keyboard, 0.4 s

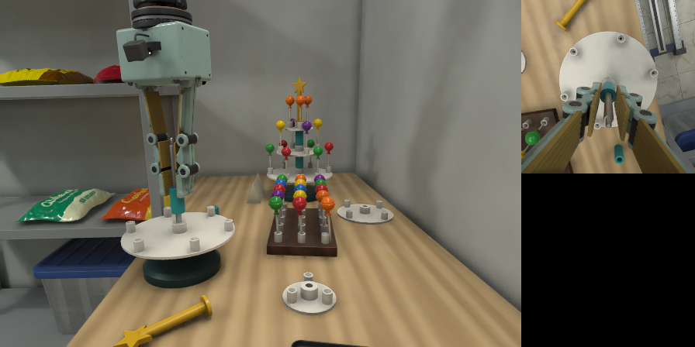R -147 136 545, 0 100 -1, -91 0 41, 22. Base. Camera 296, -1 23 97, 100 3 0

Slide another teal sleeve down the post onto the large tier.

> f15 z19
